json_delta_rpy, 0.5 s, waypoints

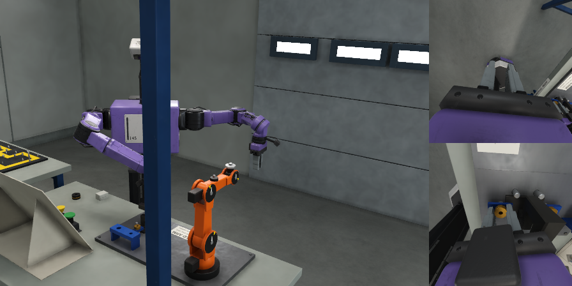R 436 59 57, 0 0 -100, 90 -44 0, 27. L 246 551 214, 0 -1 -100, 82 -57 1, 26. Base. Camera 2075 148 925, -95 10 -31, 9 100 3

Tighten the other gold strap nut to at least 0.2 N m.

{"right": {"position": {"x": -1.0, "y": -1.2, "z": -0.3}, "rotation": {"roll": -0.1, "pitch": 0.2, "yaw": -67.9}, "grip": 0.17}, "left": {"position": {"x": -0.3, "y": -0.9, "z": 0.5}, "rotation": {"roll": 0.0, "pitch": -0.1, "yaw": 0.0}}, "base": {"forward": 0.4, "left": 0.0, "turn_left": 0.0}}
